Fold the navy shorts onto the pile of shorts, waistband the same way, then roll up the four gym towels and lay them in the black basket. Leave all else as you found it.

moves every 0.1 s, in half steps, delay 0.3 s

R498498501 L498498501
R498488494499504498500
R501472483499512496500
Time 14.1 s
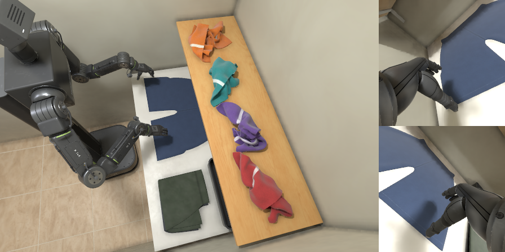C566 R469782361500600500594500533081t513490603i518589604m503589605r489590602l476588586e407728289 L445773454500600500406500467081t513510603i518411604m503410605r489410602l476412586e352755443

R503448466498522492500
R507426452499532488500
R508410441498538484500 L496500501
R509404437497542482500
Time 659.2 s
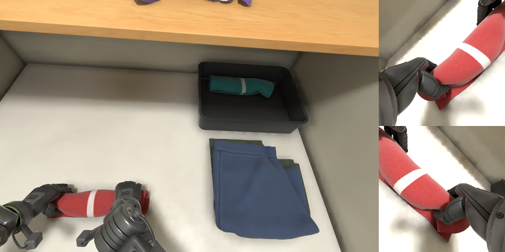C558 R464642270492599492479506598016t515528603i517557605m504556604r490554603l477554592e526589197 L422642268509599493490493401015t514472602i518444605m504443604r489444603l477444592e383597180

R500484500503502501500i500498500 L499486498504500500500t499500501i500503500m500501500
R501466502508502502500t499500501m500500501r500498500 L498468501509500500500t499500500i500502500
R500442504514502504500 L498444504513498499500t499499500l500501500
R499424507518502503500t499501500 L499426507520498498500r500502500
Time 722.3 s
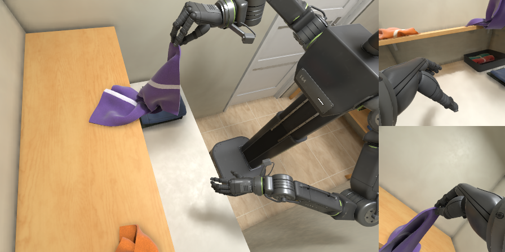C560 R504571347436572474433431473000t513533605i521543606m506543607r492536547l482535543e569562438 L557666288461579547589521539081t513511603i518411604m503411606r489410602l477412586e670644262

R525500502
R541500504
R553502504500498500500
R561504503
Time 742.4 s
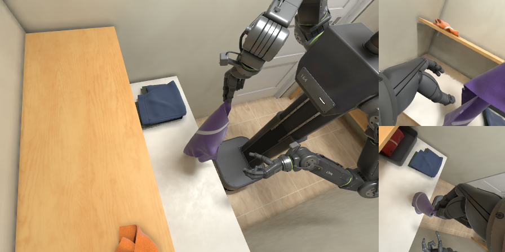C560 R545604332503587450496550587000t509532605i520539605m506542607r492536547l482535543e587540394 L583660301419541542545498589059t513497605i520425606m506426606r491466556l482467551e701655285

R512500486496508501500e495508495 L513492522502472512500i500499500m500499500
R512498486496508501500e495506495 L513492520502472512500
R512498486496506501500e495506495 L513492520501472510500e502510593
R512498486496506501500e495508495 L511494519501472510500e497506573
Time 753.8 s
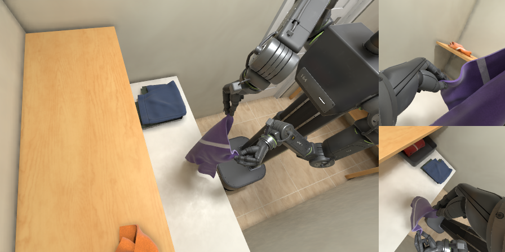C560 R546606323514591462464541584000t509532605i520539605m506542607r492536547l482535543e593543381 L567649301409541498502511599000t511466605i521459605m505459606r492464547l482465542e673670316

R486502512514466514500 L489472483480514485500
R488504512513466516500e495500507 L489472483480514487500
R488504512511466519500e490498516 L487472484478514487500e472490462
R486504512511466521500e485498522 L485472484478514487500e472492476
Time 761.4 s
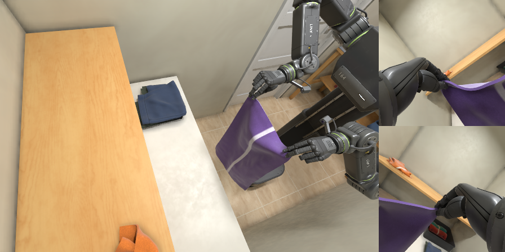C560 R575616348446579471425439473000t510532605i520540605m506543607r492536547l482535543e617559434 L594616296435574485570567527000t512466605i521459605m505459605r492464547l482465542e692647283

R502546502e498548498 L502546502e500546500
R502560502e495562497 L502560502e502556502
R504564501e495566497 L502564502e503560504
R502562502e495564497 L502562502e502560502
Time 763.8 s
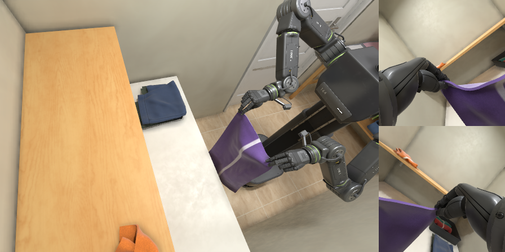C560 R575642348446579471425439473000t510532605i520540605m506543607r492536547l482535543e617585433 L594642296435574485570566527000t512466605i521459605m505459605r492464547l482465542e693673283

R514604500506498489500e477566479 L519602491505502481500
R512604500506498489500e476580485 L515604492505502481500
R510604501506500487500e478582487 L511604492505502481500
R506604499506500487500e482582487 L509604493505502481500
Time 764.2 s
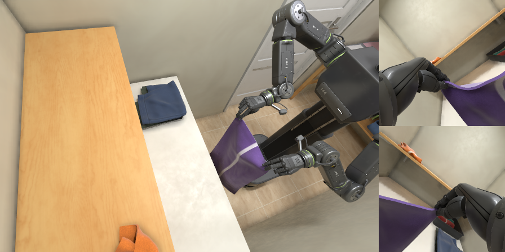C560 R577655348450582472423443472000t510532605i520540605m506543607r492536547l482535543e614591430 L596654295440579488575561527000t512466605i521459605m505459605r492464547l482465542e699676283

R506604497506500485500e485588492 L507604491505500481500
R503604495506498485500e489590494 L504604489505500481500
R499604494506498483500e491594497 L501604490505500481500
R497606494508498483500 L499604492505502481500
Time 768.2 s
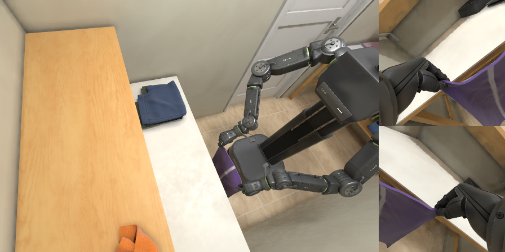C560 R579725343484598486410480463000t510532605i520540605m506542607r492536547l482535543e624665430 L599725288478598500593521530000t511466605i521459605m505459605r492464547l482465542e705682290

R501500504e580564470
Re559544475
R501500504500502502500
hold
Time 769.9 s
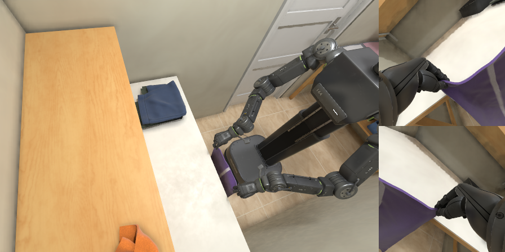C560 R570725341483598486409479463000t510532605i520540605m506542607r492536547l482535543e636683423 L590725285478598500593521530000t511466605i521459605m505459605r492464547l482465542e698682287

B548500500
B552500500
B555501500
B557500500
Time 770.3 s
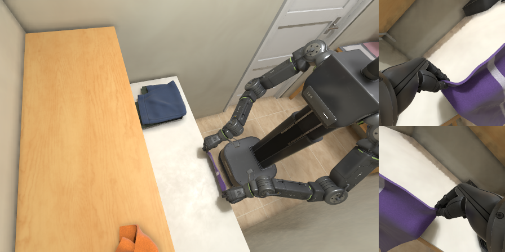C560 R554725335483598486409479463000t510532605i520540605m506542607r492536547l482535543e621683417 L575725279478598500593521531000t511466605i521459605m505459605r492464547l482465542e683682281

B559500500
B561500501
B562501501
B563501500
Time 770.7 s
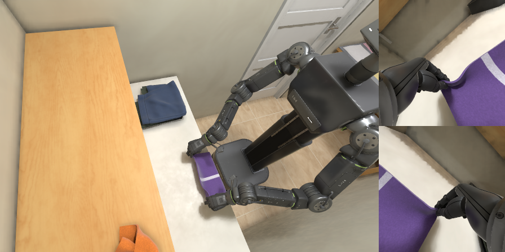C560 R533725327483598486409479463000t510532605i520540605m506542607r492536547l482535543e601683409 L553725271478598500593521530000t511466605i521459605m505459605r492464547l482465542e662682274

B563501500
B563500500
B561500501
B560500501
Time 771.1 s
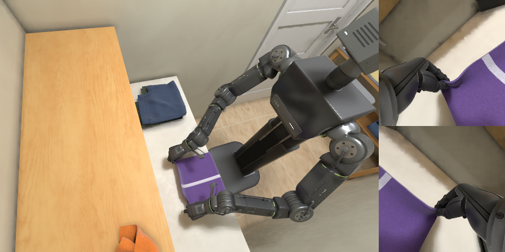C560 R508725317483598486409479463000t510532605i520540605m506542607r492536547l482535543e576683400 L529725262478598500593521531000t511466605i521459605m505459605r492464547l482465542e639682265

B558501500
B556501500
B552501500
B549500501
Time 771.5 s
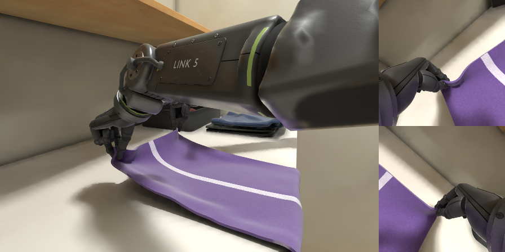C513 R487536402478598502411479541000t510532605i520540605m506542607r492536547l482535543e593494408 L460536349485598516586521453000t511466605i521459605m505459605r492464547l482465542e536493270

B545500500
B541500500
B536500500
B532500500
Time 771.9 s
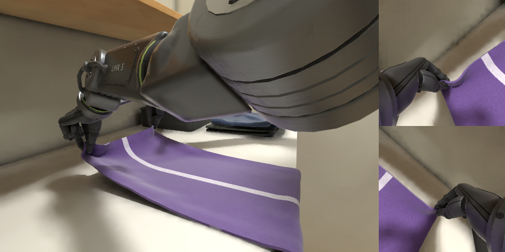C513 R467536411478598503411479541000t510532605i520540605m506542607r492536547l482535543e574494418 L440536358485598516586521453000t511466605i521459605m505459605r492464547l482465542e516493280

B526500500
B521500500
B515500501
B510500500
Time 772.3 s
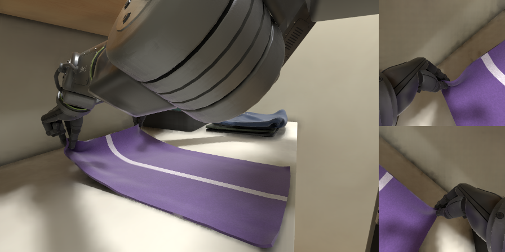C513 R454536418478598502411479541000t510532605i520540605m506542607r492536547l482535543e560494425 L427536365485598516586521453000t511466605i521459605m505459605r492464547l482465542e502493287

hold
hold
hold
hold
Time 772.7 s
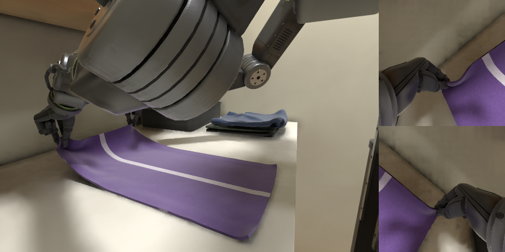C513 R449536420478598502411479541000t510532605i520540605m506542607r492536547l482535543e554494428 L422536368485598516586521453000t511466605i521459605m505459605r492464547l482465542e496493290

hold
hold
hold
hold
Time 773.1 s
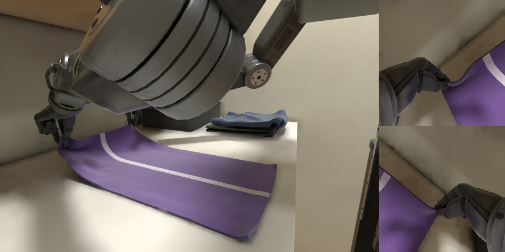C513 R449536420478598503411479541000t510532605i520540605m506542607r492536547l482535543e554494428 L423536367485598516586521453000t511466605i521459605m505459605r492464547l482465542e496493290

R508500498503502507500 L504500493503500507500
R513504495507502514500 L506504485507500514500
R521510490510504524500 L510510478513502523500
R526514486514506533500 L517514475517502531500
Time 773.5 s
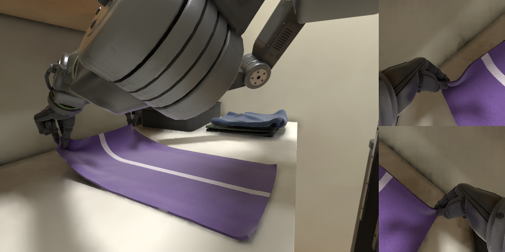C513 R449536420478598503411479541000t510532605i520540605m506542607r492536547l482535543e553494428 L422536368485598516586521453000t511466605i521459605m505459605r492464547l482465542e496493290

R530518484516506537500 L523516477521502536500
R532520485518504541500 L528520480523500537500
R533522484517504538500 L531522483521498536500
R535526485515502535500 L533526484519498532500
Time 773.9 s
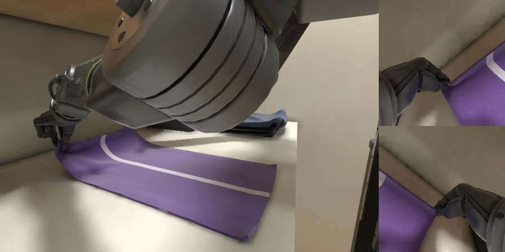C513 R452537419466594509416465542000t510532605i520540605m506542607r492536547l482535543e559497426 L423537365473594523582535454000t511466605i521459605m505459605r492464547l482465542e501495287

R532526485514502529500 L532526485517498528500
R532526485512502525500 L533528484513498523500
R530526484510502521500 L532526485511498520500
R530526484506500516500 L530526484507498514500
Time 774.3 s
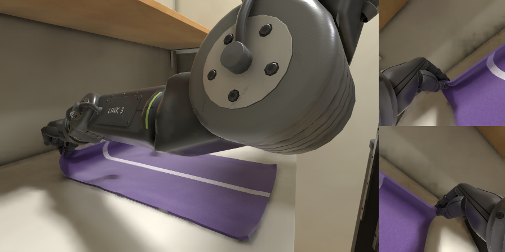C513 R456541417448584518426446539000t510532605i520540605m506542607r492536547l482535543e568502419 L427540362457583534573555460000t511466605i521459605m505459605r492464547l482465542e516502288

R530526484505500511500 L529526486505498511500
R529522486 L529526486
R526520486 L526520486
R525514488 L526514486
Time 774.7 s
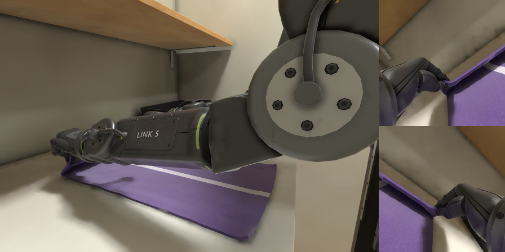C513 R460545415439576522433436537000t510532605i520540605m506542607r492536547l482535543e572505414 L431544360448576538568564464000t511466605i521459605m505459605r492464547l482465542e528505293

R521508490 L522508489
R517504492 L518504491
R511502495
R507500497
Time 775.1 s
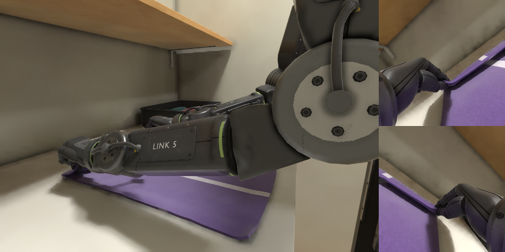C513 R464548412438575523434434536000t510532605i520540605m506542607r492536547l482535543e575505413 L435548358447575539567566465000t511466605i521459605m505459605r492464547l482465542e533506295

hold
hold
hold
R507500500493500486500t508540475i494483490m497480485 L504498498492500487500t507462475i492518490m498517488r500500501l500500501
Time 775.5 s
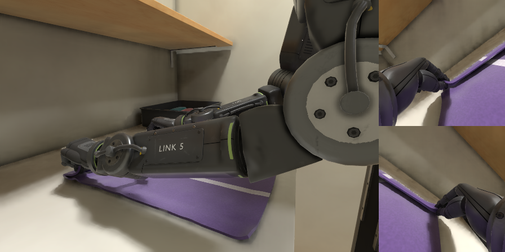C513 R466548412438575523434435536000t510532605i520540605m506542607r492536547l482535543e577505412 L437548357447575539567566465000t511466605i521459605m505459605r492464547l482465542e535506295

R511498498487498472500t505520490i499499499m499495494r500498502l500500501e509500504 L508498496484502474500t504481490i497504497m499502495
R513496495481498460500t503494499i501514501m500514499r500498506l500499504e507498512 L512496493477502463500t502508499i499486500m500485500r500501505l501501504
R513496492480496458500t503483500i501520500m500518499r500499505l501498504 L514498493475504459500t501518500i499482501m500479501r500502507l501502504
R510498492480494455500t502480500i499520499m499520499r500500503 L513500495474504456500t501522500i499482499m501479501e400458423
R507502493478494454500t500486500i499512499m499511499r500500502l500500502 L508504498474504456500t500516500i497485498m501484500
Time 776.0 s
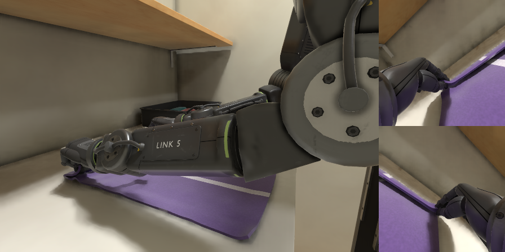C513 R466549412443579521430440538000t510533605i520542605m506543606r492535547l481535543e578506412 L437548357451579536570561463000t511466605i521458605m505458605r492464547l481465543e533505291

R502504497478494454500t500495500i499504500m500503500l500500501 L503506499474504456500t500505500i497490497m501490499r500500502l500500501
R501506498478496454500r500500502l500500501 L497506501474504456500l500500501
R500504500480496455500i500499500r500500502l500500501 L494504501474504456500t500496500i499497500m500496500l500500503
R500504500480496458500i500499500l500500501 L494504501476504460500t500487498i500506501m500506500r500500499l500500501
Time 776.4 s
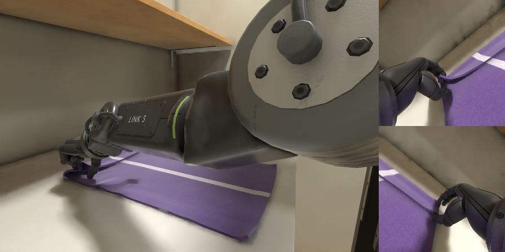C513 R469549410463592511418462542034t513517604i520563605m505563605r492534553l482533547e576505416 L439549356471592525581538455035t513484604i520437605m505436605r492467554l482467547e519500279

R500500500486496471500t499500500l500500501 L497500501483504472500t502475493i500514500m500513498r500500498l500500499
Lt504466485i499521497m500520495r500500497
Rl501500501 Lt503474488i499517497m500516496l501500498
Lt500491497i499509499m500508499r500500498l501499498
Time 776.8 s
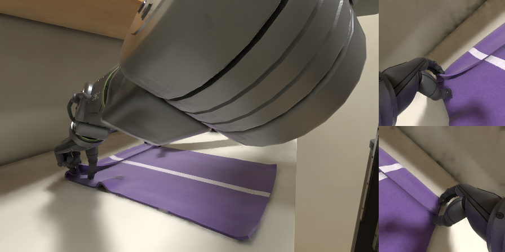C513 R469550410487599499411489543034t513516604i520563605m506563605r492534555l482533548e569502421 L439550356494599512586512450036t513479604i519432604m505431604r492466555l482467549e505494278

R503500499 Lt499502503i499504500m500502501r500500498
L502500501t499504503i499503500m501501501r500500498l500500498
Lt498506504i500502500r500500498l500500498
Lt498506503i500501500m501500501r500500498
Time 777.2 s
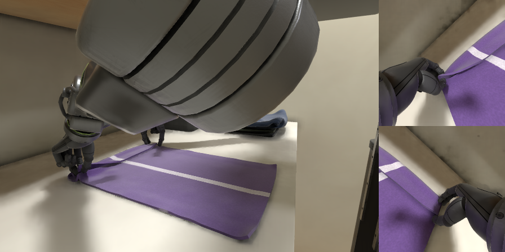C513 R469550410494600495410496543034t512516604i520563605m506563605r492534555l482533549e567501422 L439550355501600508586504448000t515457597i520445604m504445602r492466552l482467547e502493279

Lt498506503m500499501r500499498l500499499
R500500500 Lt499505502r499499499
Lt499504502i500499500m500498501r499499501l500500501
Rm499500500 Lt499504501l500501502
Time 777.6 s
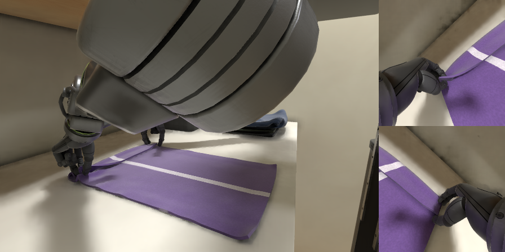C513 R469550410494600495410496543034t512516604i520563605m506563605r492534555l482533550e566501422 L439550355501600508586504448004t514463601i520446605m505446604r492466549l482466544e502493279

Lr500500503l500501503
hold
Lr500500502l500500502
Lt500501501r500500502
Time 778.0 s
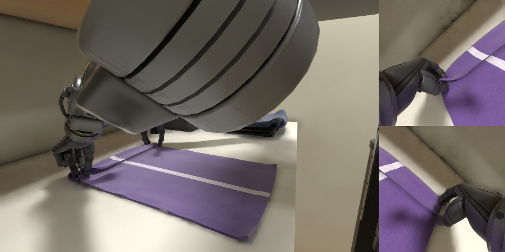C513 R469550410494600495410496543033t512516604i520562605m505562605r492534555l482533550e566501422 L439550355501600508586504448010t513468603i520445605m505446604r491466550l482466545e502493279

Lt500506501i500496501m500494501
Rm501500500 L506498499t499519502i500486502m500485502r500500502l500500501
L507498497498500499500t500528501i500479501m500478502l500500501
L509498497t500525499i500481499m501480500r500500502l500500501
L511500495498500496500t500515499i499486498m501484499
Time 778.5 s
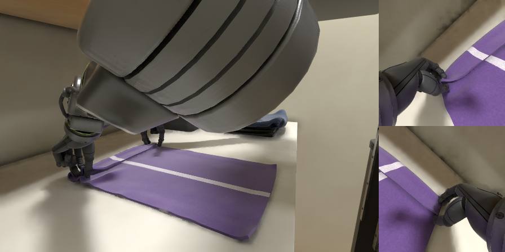C513 R469550410494600495410496543033t512516604i520562605m505562605r492534555l482533550e566501422 L439550355501600508586504448017t513472604i520442605m505443604r491466553l482466548e502493279

L511500495498500496500t500507499i499491498m501489498l501500501
L511498495498500496500
L511498495
Li499501500m500498500l500501501
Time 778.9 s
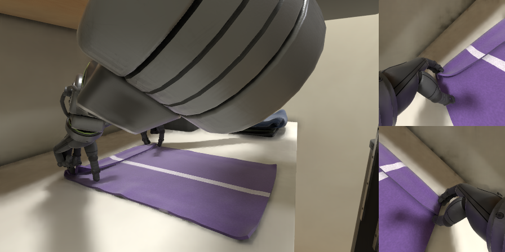C513 R469550410494600495410496543033t512516604i520562605m506562605r492534555l482533550e566501422 L441550355502600507586502448066t513499605i520420605m505421605r491466555l482467549e502493279

Rm500500501 L507498497498500499500i499502501m500500501
Li499504501m500501501
Li499504501m501502501
Li499505501m501503501
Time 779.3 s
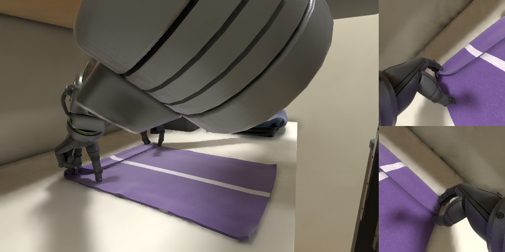C513 R469550410494600495410496543033t512516604i520562605m506562605r492534555l482533550e566501422 L442550354503600506586501448071t513500604i520416604m505416604r491466556l482467550e502493278

Li499504501m501503501
Rm499500500 Li499504501
Lm501502500
R502496501 L503496499m501502500
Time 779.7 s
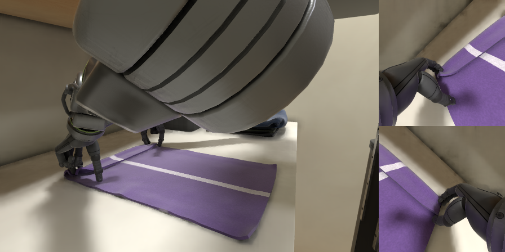C513 R469550410494600495410496543033t512516604i520562605m506562606r492534555l482533550e566501422 L442550354503600506586500448068t513500604i520420605m505419605r491466556l482468550e502492278

R502486501498500499500m500500499 L502488501499500497500
R498476499498498496500 L501478503499502497500
R492464494497496493500 L499466509498504496500m501502500
R484458492496492492500 L497460515499508494500
R474458485494488491500 L492460526497512493500i500499499
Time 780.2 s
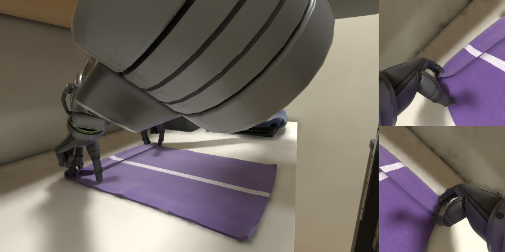C513 R469550410494600495410496543033t512516604i520562605m505562606r492534555l482533550e566501422 L442549354503600506586500448066t513500604i520423606m505421606r491466556l482468550e502492278

R469464479492486490500 L488466535498514492500
R462472474493486488500e441476506 L485472543497514491500i500498499
R459478472493488488500e434470508 L486480546497512491500
R462486474495492489500e435466507 L489486545494508491500i500498500m500500499
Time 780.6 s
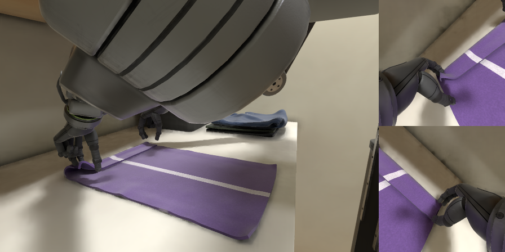C513 R467544408498600493408501540033t512516604i520562605m505562605r492534555l482533550e563500423 L442544356506600505584497445065t513500604i520423606m506422606r491466556l482468550e499491278

R466490479495494489500e445470499 L491490538496506492500
R474494482e457478492 L496494531495502494500
R482496488 L498496521m499499500
R490498493499500497500 Li500501500
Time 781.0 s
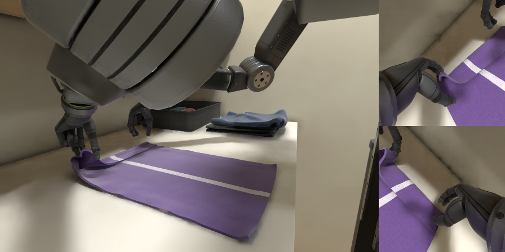C513 R460541404505599489406508533033t512516604i520562605m505562605r492534555l482533550e553496424 L439541363512599502579492440066t513500604i520422605m506422605r491466556l482468550e493489284

L501498506
hold
hold
hold
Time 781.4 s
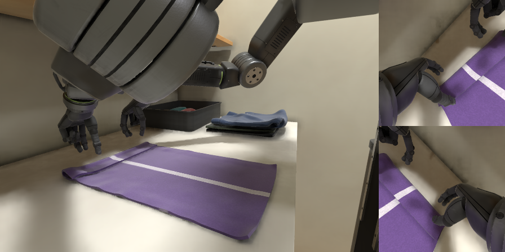C513 R457540402509599488406512531033t512516604i520562605m505562605r492534555l482533550e548493423 L438540367515599499579488439066t513500604i520421605m505422605r491466556l482468550e491489289

hold
hold
R502496501
hold
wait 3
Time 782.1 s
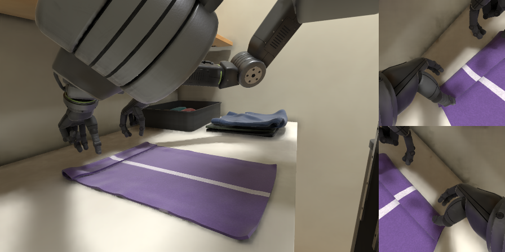C513 R456540402509599488406513532033t512516604i520562605m505562605r492534555l482533550e547493422 L438540367515599499579488439066t513500604i520421605m505422605r491466556l482468550e491489290

Li500499500
Lt500503500i499496501m500497501r500502507l501501502
Lt500507500i498494501m499493501r499495529l501502516
Lt500509499i498494500m499491500r497468545l498485536
Lt500507499i499494499m499492500r498447537l494455536
Lr499450517l492446519
Lr501475502l496463501
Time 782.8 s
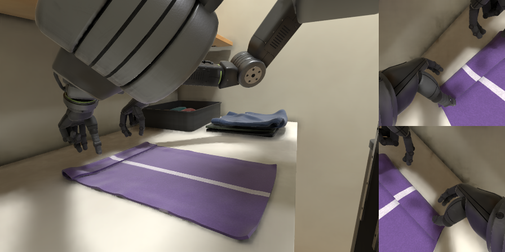C513 R456540402509599488406513532033t512516604i520562605m505562605r492534555l482533550e547493423 L438540367515599499579488439073t513503605i519417606m505418606r492468566l483470555e491489290

Lr500489498l500485495
Ll501493496
Rt500498501i500503501m500501501
Rt500491501i500511501m500507501r500499507l500500502
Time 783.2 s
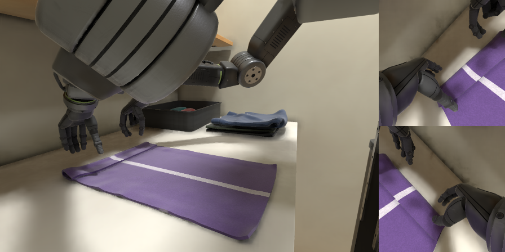C513 R456540402509599488406513532033t512516604i520562605m505562605r492534555l482533550e547493423 L438540367515599499579488439081t512510603i518413605m504411606r489414603l476419589e491489290

Rt500482501i499520501m500516502r499506530l501498518
Rt501477499i498521499m499523500r497531545l498514537
Rt501482498i498514498m498520499r498553537l494543537
Ri499507497r499544518l493552518
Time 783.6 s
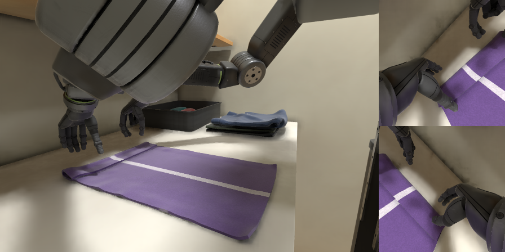C513 R456540402509599488406513532039t512514605i520566606m505564606r492533557l482533550e547493423 L438540367515599499579488439081t512510603i518413605m504411606r489410602l477413586e491489290

Rr500529501l495538500
Rr500512498l500517495
Rl501506497
Rl501503498
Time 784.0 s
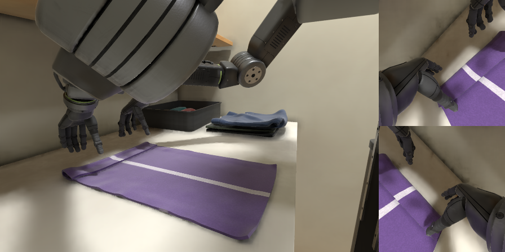C513 R456540402509599488406513532081t513491604i518587605m503588606r489578604l477569592e547493423 L438540367515599499579488439081t512510603i518413605m504411606r489410602l477412585e491489290

Rr500501500l500502499
hold
hold
hold
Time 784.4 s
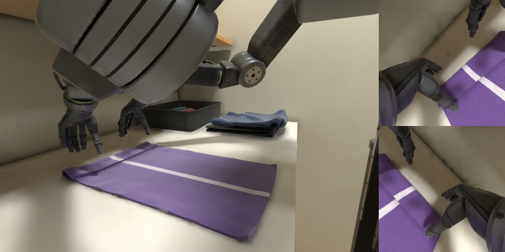C513 R456540402509599488406512532081t513490603i518586605m503589605r489589602l477584588e547493423 L438540367515599499579488439081t512510603i518413605m504411606r489410602l477412585e491489290

R503504502t499503501i500501500m500499500r500498500l500499500 L498502503t500496501i500501500m500501499r500502500l500500501
R502512501t499511501i500495500m500494500r500493500l500495503 L491508506t500489501i500506500m500506499r500507500l500504503
R501522503t500516501i500490500m500488500r500488500l500492504 L486516510t500485501i500511500m500511500r500512500l500509505
R499530504i500490500m500488500r500488500 L484524513t500487500m500513500r500512500l500509505
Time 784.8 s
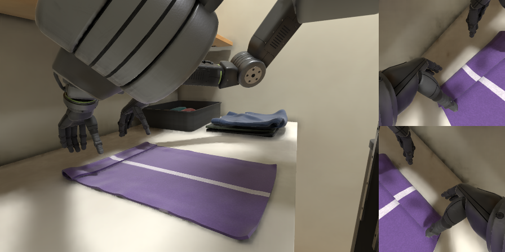C513 R456540402509599488406512532081t513490603i518586605m503589605r489590602l477587586e547493423 L438540367515599499579488439081t512510603i518413605m504411606r489410602l477412585e491489290

R501536503t500511500i500490500m500488500r500488500l500493503 L489532509t500489500i500510500m500513501r500512500l500510504
R502538501t500512500i500489500m500488500r500488500l500491502 L494538505t500488500i500512500m500512500r500512500l500510502
R503536499t500512500i500490500m500488500r500488500l500489501 L499538502t500488500i500512500m500512500r500512500l500511501
R503530499t500505500i500490500m500488500r500489500l500487500 L502534501500500500500t500495500i500511500m500512500r500511500l500512500
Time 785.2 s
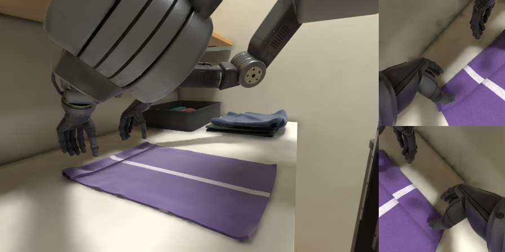C513 R456544402509599488406513532058t513505605i518575606m503577605r489577602l477580590e547493422 L436543369515599499579488439058t513495605i518424605m504423605r489423602l476421590e490489292

R503524499t500503500i500495500m500495500r500495500l500494500 L503526499t500497500i500505500m500505500r500505500l500504500
R502516501t500499500r500496500l500495500 L503520499t500501500i500501500m499500500r500504500l500505500
R502510501t501510498i500494499m500498499l500497500 Lt501490498i500505499m500502499
Rt500501500i500498500m500498500 Lt500499500i500501500m500503500l500501500
